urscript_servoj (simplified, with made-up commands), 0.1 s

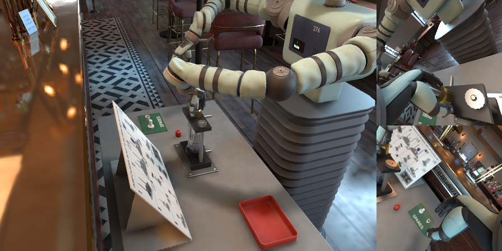R joints 52 83 -55 124 75 -67 72, 449 -279 263, 0 0 -100, 99 17 0, 38, tips 13 14 105, 20 65 105, 6 65 106. L joints 76 19 -62 51 146 -111 -58, 480 0 222, 0 -1 -100, 75 66 0, 44, tips 13 -11 105, 20 -68 106, 6 -68 106. Torso joints 352. Base. Camera 783 818 750, -26 -78 -56, -95 31 1
right: servoj([0.9065, 1.4560, -0.9686, 2.1681, 1.3119, -1.1735, 1.2598])
right: rq_move(133)
right: set_thumb([0.013, 0.014, 0.105])
right: set_index([0.020, 0.065, 0.105])
right: set_middle([0.006, 0.065, 0.106])
left: servoj([1.3326, 0.3262, -1.0767, 0.8916, 2.5404, -1.9400, -1.0204])
left: rq_move(115)
left: set_thumb([0.013, -0.011, 0.105])
left: set_index([0.020, -0.068, 0.106])
left: set_middle([0.006, -0.068, 0.106])
set_torso([0.352])
set_base([0.000, 0.000, 0.0000])

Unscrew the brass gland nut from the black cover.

right: servoj([0.9066, 1.4564, -0.9682, 2.1697, 1.3118, -1.1736, 1.2610])
right: rq_move(132)
right: set_thumb([0.013, 0.013, 0.105])
right: set_index([0.020, 0.066, 0.105])
left: servoj([1.4225, 0.1596, -1.0967, 0.5964, 2.6835, -2.2857, -1.2047])
left: rq_move(112)
left: set_thumb([0.013, -0.010, 0.105])
left: set_index([0.020, -0.069, 0.106])
set_base([0.000, 0.000, -0.0001])
